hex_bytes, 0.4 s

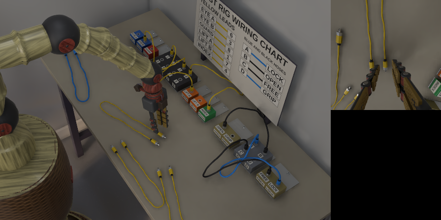R -15 1443 1091, 10 99 -7, 60 0 80, 33. Base. Camera 1502, 1 78 63, 100 -1 0

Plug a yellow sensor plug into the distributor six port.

8167F2840800800800C04800800800
